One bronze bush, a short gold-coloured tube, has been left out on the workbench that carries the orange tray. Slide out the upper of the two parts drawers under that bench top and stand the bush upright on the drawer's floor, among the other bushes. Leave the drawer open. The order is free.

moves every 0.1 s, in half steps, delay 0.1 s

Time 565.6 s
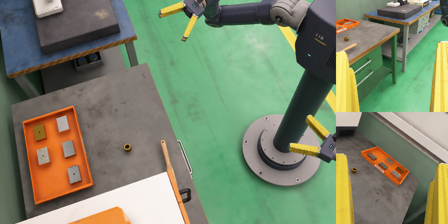C561 R485784504429507430433462564110e539857583 L603822398421507560560492580110e717871375

hold
R494510491502500497500 L490508500508502499500
R483526476503502492500 L476524503521502498500
R470544456505504486500 L458540504537502497500
R463558442507504483500 L442554505551504494500
R470550452507502487500 L450546504542502496500e471540548
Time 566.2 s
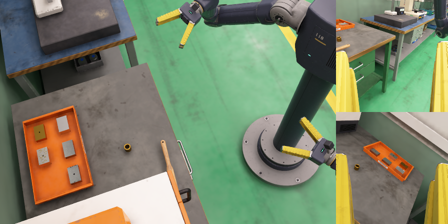C561 R480791497429514431432465564110e538856582 L596828399422496562561474575110e713877380

R486524478 L476522503518500498500e510496497
R500504497501500498500 Le532466459
Le536456450
Le535454451
Le531454453
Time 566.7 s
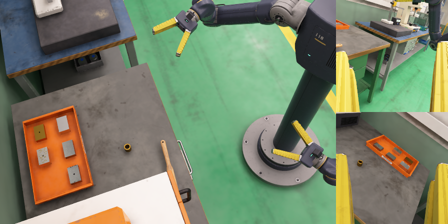C561 R477796492429519432430467564110e535854581 L591833399422488562561463570110e714876380

Le526454457
R496504495501500498460 L496504499506500499460e517464466
R480530469504502491460 L469530502526498494460e486512510
R462558443507504483460 L438560505549494490460e457564557
R453572432508504479500 L422574506557492489500
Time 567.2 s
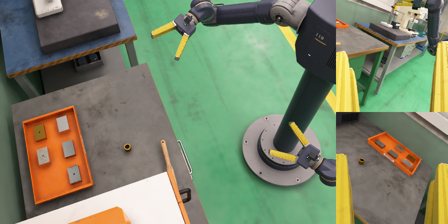C561 R474801487429524434430469564110e534853580 L587837400421482559559452565108e717869372

R454572430508504479460 L420574505555488488460
R453570427510504480465e456456483 L420576505550486484460
R453570427510504480500e451430497 L420576505548484480460
R456572431510504480500e452436485 L420576505545484478465
R456572431508504479500e456462459 L420578505542484476500
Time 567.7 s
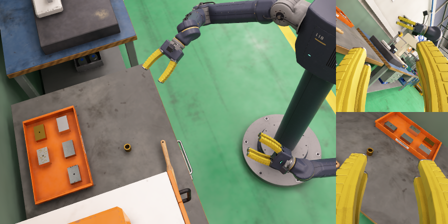C561 R461821468433543439427477565070e522843574 L565858401412469537545419538065e702887393

R454572430508504479500e461484438 L420578505537482475500
R455572429508502479500e467500422 L420578505534482473500
R455572429510502480500e473510414 L420578505532484469500
R455572429510504480500e473502414 L420578505529486467500
R456570427508504479500e469482419 L420578505524486466500
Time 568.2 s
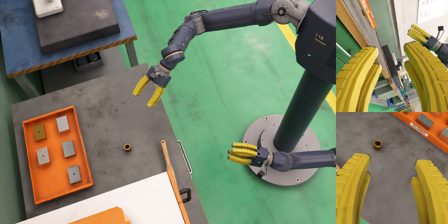C561 R449841449441561446426486566063e512839557 L543880403403483515519402511036e688891403

R455570429508504479500e468470421 L420578505521486463500
R455570429508504479500e473474414 L423576504518488461500
R455570429508504479500e479476406 L427576502513490460500
R456568431510504480500e484474402 L433572501511492461500
R459562437508504481500e489476401 L440564501508492464500
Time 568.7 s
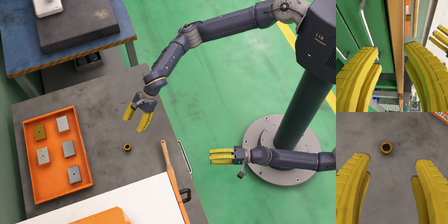C561 R436861429454576455427496568063e505833533 L522901404401514504486401494036e667880390

R470546449505502486500e498484417 L453546501505494469500
R480530466503502492500e499488443 L469530502503496478500
R490514483e499490470 L486514500501498488500
R497504493501500498500
hold
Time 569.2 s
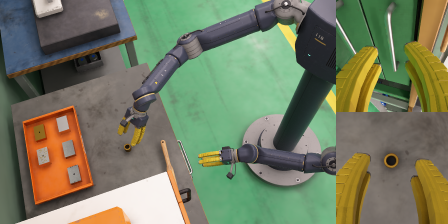C561 R430870419460582459428500569063e503829514 L513910404405532501468406489036e649867384

hold
R495518494 L482506497
R487534488 L466514496
R483548483 L455518495
R481550482 L453518494
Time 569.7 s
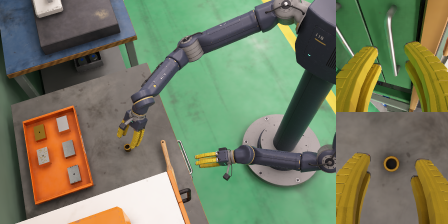C561 R428875418461582459428500569063e504829511 L508912404405532501468406489036e645866386

R481552482 L451518492
R482548484 L456518493
R487534488 L466514496
R491522491 L480510498
L491506499
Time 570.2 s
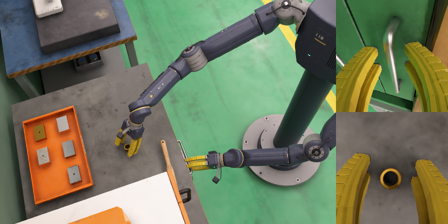C561 R424887413461582459428500569063e508832499 L496916402405532501468406489036e633866399

R498502499
hold
R501500498499500502460 L500500500500500500463
R501500498500500500460
R499500502500500500460
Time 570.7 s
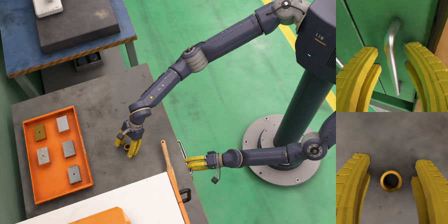C561 R423888413460582459428500569063e508832498 L495917402405532501468406489036e632866401

R500500500
hold
R500500500500500500460
R500500500500500500460
R500500500500500500467
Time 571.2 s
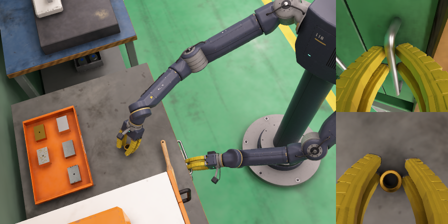C561 R423888413460582459428500569031e508832498 L496917402405532501468406489010e632866401

L498500499
hold
R500500500 L498500499
R503484500 L506500502
R506464499 L517500504
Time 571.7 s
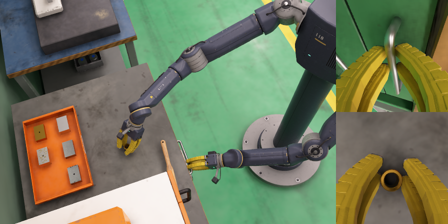C561 R423887413460582459428500569028e508832498 L496917402405532501468406489007e632866400

R513432502 L538502512
R527414504500496500500 L558502519
R556426508501488498500 L576502527
R584452513500482497500e490504576 L588502531
R603480517500476497500 L594502533
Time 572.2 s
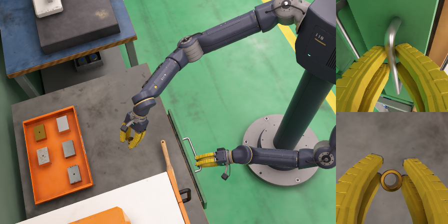C561 R433870414462582457424499565028e504828509 L510917406405532500468406489007e644870392

R608500518500474497500 L594502533
R609512516500472497500 L594502533
R610514517501472498500 L596502534
R610512517501474498500 L597502533
R610512517500474497500 L596502534
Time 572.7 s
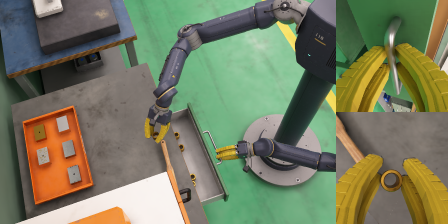C561 R462871419473582449411499546028e504832529 L535917415405532500468406489007e667877385

R610514517500472497500 L594502533
R610514517501472498500 L594502533
R610512517501474498500 L594502533e582510499
R612512516500474497500 L593502532
R610514517498474499500 L581502528
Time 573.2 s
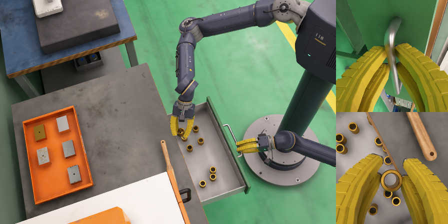C561 R492874424486582444403499523028e506834542 L560917423405532501468406489007e690881385

R610514517500472500500 L564502524
R610512517501472498500 L544502517
R609512516501474498500 L529502511
R606514517501474498500 L515502506
R597512515501476498500 L507502505
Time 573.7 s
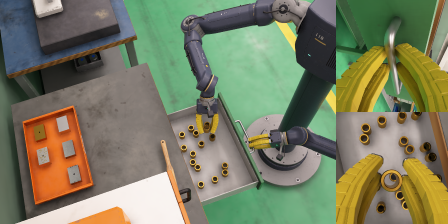C561 R522877429500582443400499499028e509837547 L573917428405532501468406489007e704883387

R577508513501482498500
R553506508500488497500
R527502504498492499500
hold
hold
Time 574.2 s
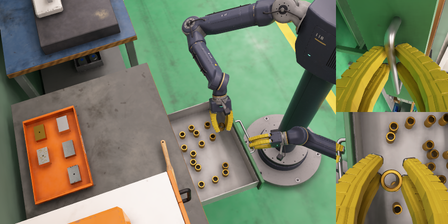C561 R537879431508582443401500486028e510839548 L573917428405532501468406489007e705883387

hold
R499520492500496500500 L503502502500500500533
R499542484500490500500
R499564474498484499500
R498578469498480499500 L502500501
R498588464496478499500
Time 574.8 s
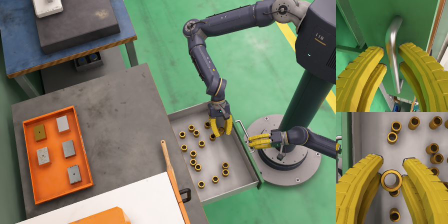C561 R537888428513582444402500479028e512843546 L574917428405532501468406489025e705883388

R499590467496478499500 L502498501
R499590474497484500500 L515494503
R498588482499488502500 L534488504
R500576490499494502500 L557476509
R500564497 L574464513
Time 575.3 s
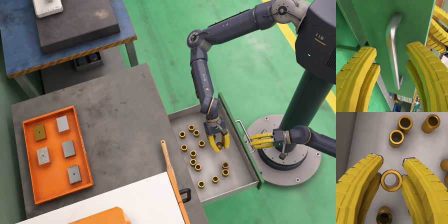C561 R537912420523580445408500462028e516853538 L578916429405532501468406489040e708882387

R500548503 L580452515e566476483
R499530502 L574448513e559474483
R500518500 L558458512e546480491
R500514500 L539470511e532488496
L517484504e517494500
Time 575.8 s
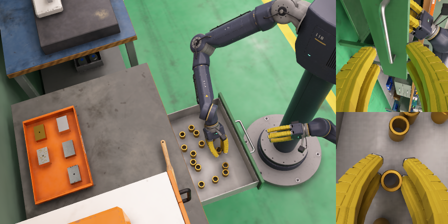C561 R537924420523580445408500461028e520858537 L597904432405533501468406489040e725877384

L504496501e506498502
hold
hold
R502504501501500498517
hold
hold
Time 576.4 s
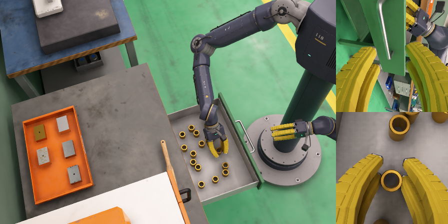C561 R537925419523580445408500461028e520858536 L600902433405532501468406489040e727876384

hold
hold
hold
hold
hold
R499490502
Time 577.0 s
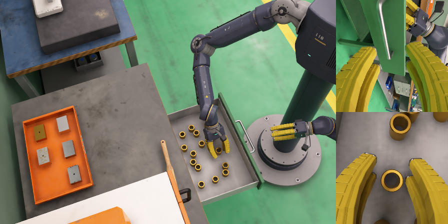C561 R537925420523580445408500461046e520859536 L599902433405532501468406489040e727876384

R498476503
R497452508
R493430513
R490414520
R489408526
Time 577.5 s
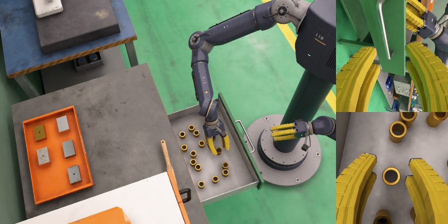C561 R536915421523580445408500461046e517854539 L599902433405532501468406489040e727876384

R488406531500498500534
R485406531
R487420528
R492438521
R495460514
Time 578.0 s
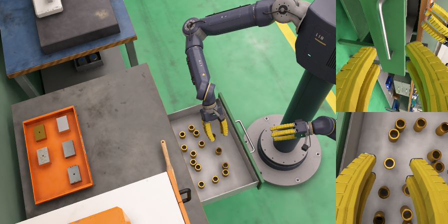C561 R532890429523580445408499461053e510840548 L599902433405532501468406489040e727876384

hold
R500498500
hold
hold
hold
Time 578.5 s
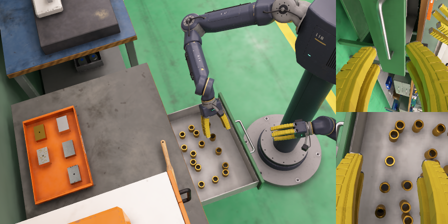C561 R532885431523580445408500461080e509837550 L599902433405532501468406489040e727876384

hold
hold
hold
hold
hold
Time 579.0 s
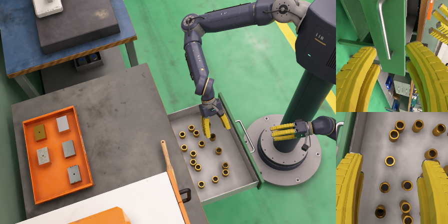C561 R532885431524580445408500461080e509837550 L599902433405532501468406489040e727876384

done
